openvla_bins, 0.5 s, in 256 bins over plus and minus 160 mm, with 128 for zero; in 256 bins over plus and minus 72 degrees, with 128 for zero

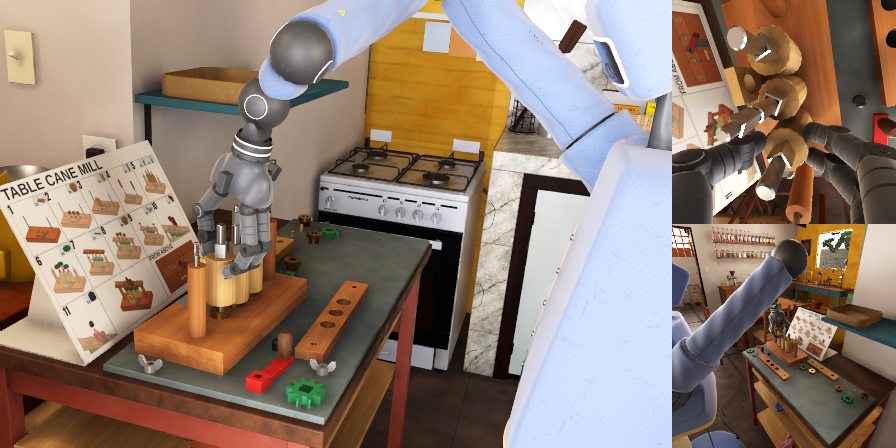R -185 50 1120, -30 87 39, 75 47 -46, 40, tips 0 -30 176, 15 31 177, -15 33 178. Base. Camera 573, 6 -95 -32

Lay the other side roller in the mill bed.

127 140 132 128 128 128 41 128 128 128 128 128 128 128 128 128 128 128 128
